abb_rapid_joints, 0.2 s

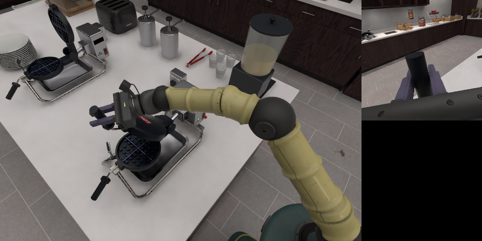R joints 2 45 13 72 92 43 56, 782 224 452, 58 79 -19, 81 -56 14, 27. Torso joints 830. Camera 324 353 956, 40 -47 -79, -75 -66 2
MoveAbsJ [2.4,44.8,13.0,71.5,91.6,42.8,56.5], vmax, fine, tool0;
g_MoveTo 26.8;
Set_torso [829.5];

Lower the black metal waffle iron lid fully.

MoveAbsJ [-2.8,46.7,11.3,70.8,87.9,36.9,55.9], vmax, fine, tool0;
g_MoveTo 0.3;
